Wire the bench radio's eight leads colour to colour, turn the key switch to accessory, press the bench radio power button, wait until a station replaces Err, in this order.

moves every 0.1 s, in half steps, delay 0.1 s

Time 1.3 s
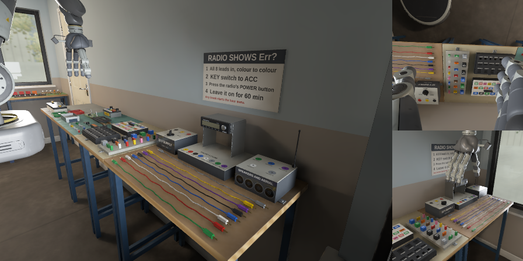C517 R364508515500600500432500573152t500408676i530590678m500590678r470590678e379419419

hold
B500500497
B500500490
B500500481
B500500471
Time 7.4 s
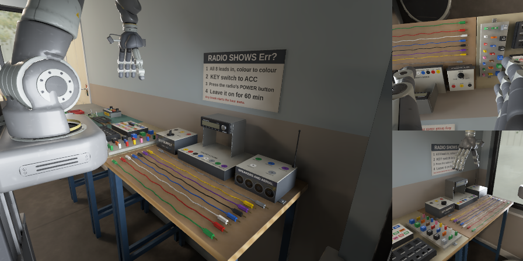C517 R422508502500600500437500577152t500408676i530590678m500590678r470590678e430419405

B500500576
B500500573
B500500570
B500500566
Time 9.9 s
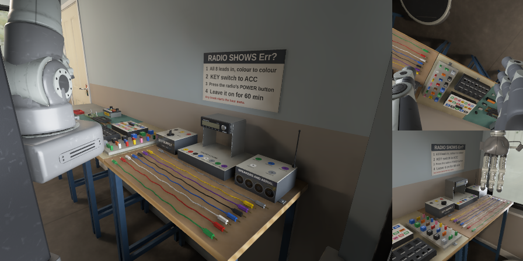C517 R348508490500600500406500534152t500408676i530590678m500590678r470590678e404419412

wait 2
B499500501
B493500501
B486500500
B486500500
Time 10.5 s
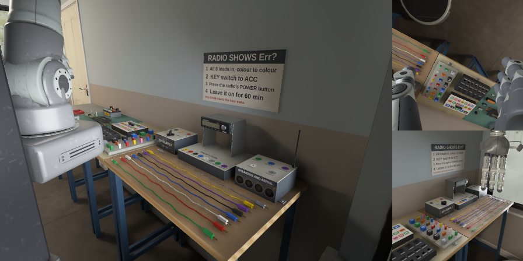C517 R347509489500600500406500534152t500408676i530590678m500590678r470590678e403419409

hold
hold
hold
hold
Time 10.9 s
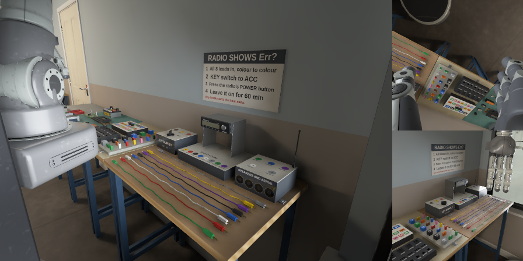C517 R346508486500600500406500534152t500408676i530590678m500590678r470590678e402419407

hold
hold
hold
hold
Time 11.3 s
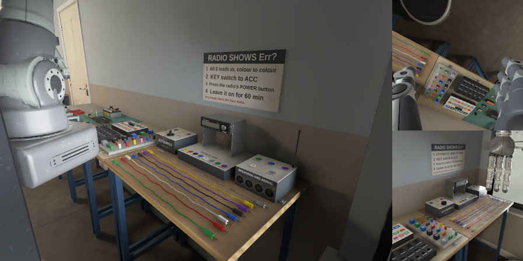C517 R346508486500600500406500534152t500408676i530590678m500590678r470590678e402419408

hold
hold
R500496500
R500486500e500486500
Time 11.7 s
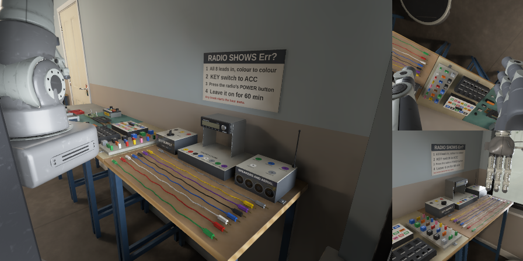C517 R346508486500600500406500534152t500408676i530590678m500590678r470590678e402419408

R500472500e500470500
R500464500e500462500
R501470498e500468500
R500486500e500484500
